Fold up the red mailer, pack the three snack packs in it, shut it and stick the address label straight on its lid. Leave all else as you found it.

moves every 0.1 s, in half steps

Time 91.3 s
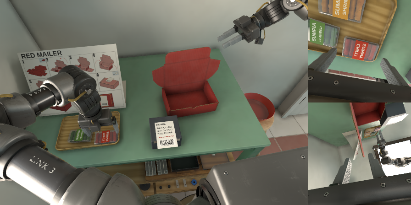C552 R564609409413545481519496402040e650582364 L440663336500600500599500511104e414569286

L500562500
L500542500
L503522499500500500497
L502508501
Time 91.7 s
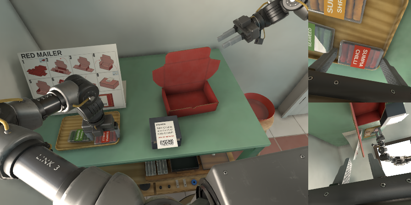C552 R564609409413545481519496402040e650582364 L441670336500600500599500511101e414573288

L500502500502500501497
hold
L500498500500500500497
hold
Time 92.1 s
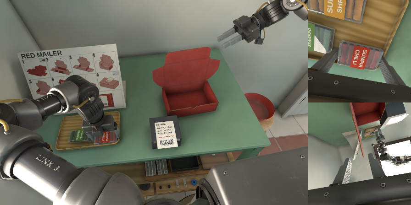C552 R564609409413545481519496402040e650582364 L440670336500600500599500511096e414574288

L500500500500500500497
hold
hold
hold
L500488500
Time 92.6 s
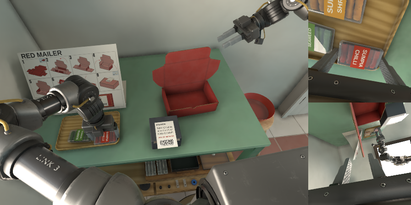C552 R564609409413545481519496402040e650582364 L440670336500600500599500511095e414574288

L500470500
L505450504500496500500e503470497
L514434509500488500500e504464499
L528434519500472500500e516462517
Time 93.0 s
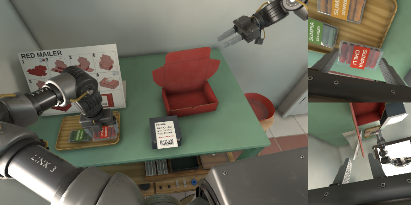C552 R564609409413545481519496402040e650582364 L442660337500600501599500516095e414569287

L544448535500452500500
L557468547498434499500
L570480559498420499500
L577488562500412500500e557478579
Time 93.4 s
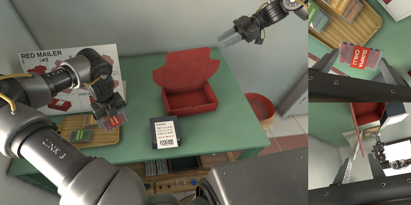C552 R564609409413545481519496402040e650582364 L454654347500600500580500560095e421564297

L579490562500410500500e562474576
L577488562500410500500e564484572
L577490562500410500500e561498567
L581492563500412500500e569494568
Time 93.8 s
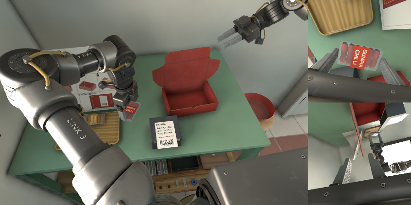C552 R564609409413545481519496402040e650582364 L469652359500600500530500595095e433561312

L584492562502416501500e575488563
L592494556502428501500e578492560
L598496547500448500500e579500556
L610498543500468500500
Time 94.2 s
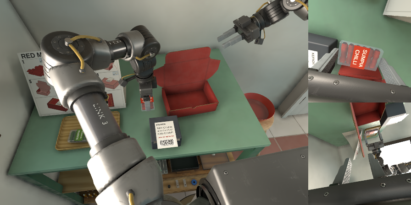C552 R564609409413545481519496402040e650582364 L485651369500600500489500599095e449560325

L620502537500484500500
L628506531
L633506531
L633506531e618498537
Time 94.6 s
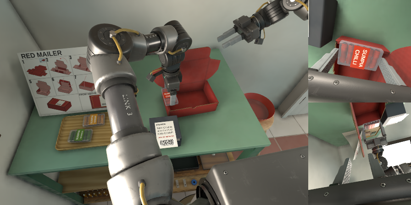C552 R564609409413545481519496402040e650582364 L514652377499600499482501598095e470563336

L631506530e627494529
L631506530e631500522
L629506530e627516514
L611506526e617520507
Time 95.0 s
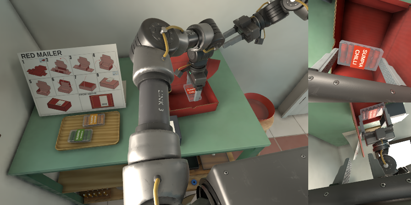C552 R564609409413545481519496402040e650582364 L540653383500600499482501598095e496563341

L582504519e586516499
L549502511e553510498
L520500504e521502498
L504500501
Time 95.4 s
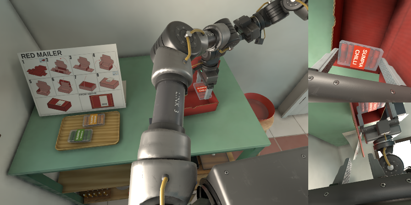C552 R564609409413545481519496402040e650582364 L548654385499600500482500598095e510566341

hold
hold
L498526499
L498554499
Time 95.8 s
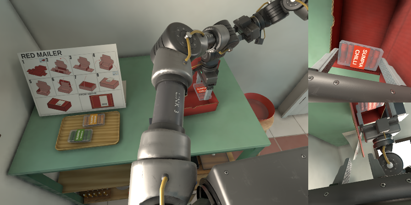C552 R564609409413545481519496402040e650582364 L548655385500600500482500598095e510567341

L498576499
L500576500
L500556500
L500532500
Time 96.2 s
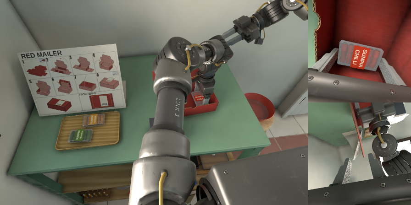C552 R564609409413545481519496402040e650582364 L548670385499600500482500598095e511577342

L500510500
L501504498501500498508
hold
hold
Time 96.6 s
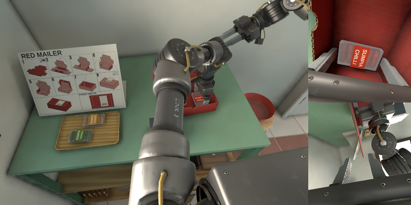C552 R564609409413545481519496402040e650582364 L548671385500600500482500598103e510578342

hold
L498496499
L498476499
L498454499
L489430496
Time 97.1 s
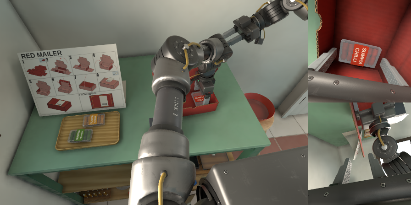C552 R564609409413545481519496402040e650582364 L548666385500600500482500598103e509575342

L473422492
L436436482e426440494
L402462472
L375482463
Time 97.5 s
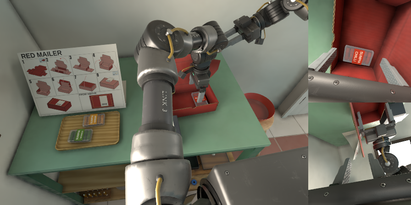C552 R564609409413545481519496402040e650582364 L537654382500600500482500598103e496564341

L366488460
L366488460
L368488461499500502507e378478460
L368490461499506502500e385476452
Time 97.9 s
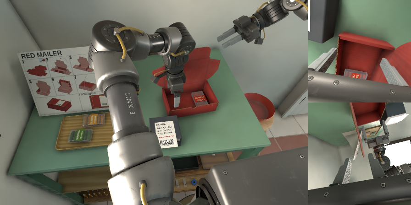C552 R564609409413545481519496402040e650582364 L511652374500600501482500598103e469560335

L368494459499516502500
L369498455498534499500
L367500455498550499500
L370504453500564500500
